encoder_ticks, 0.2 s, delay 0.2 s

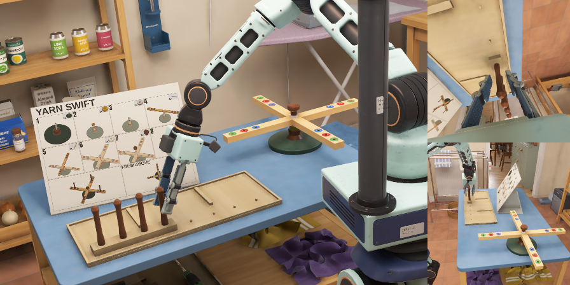R joints -12 54 48 104 -39 24 -28, 338 481 909, -9 42 -90, -98 -22 0, 40. Torso joints 410. Camera -1073 648 1677, 89 -19 -40, -25 -96 -9
1914,2665,2600,3227,1607,2327,1732,40,410

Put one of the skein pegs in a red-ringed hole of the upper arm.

1899,2673,2586,3221,1601,2316,1739,40,410
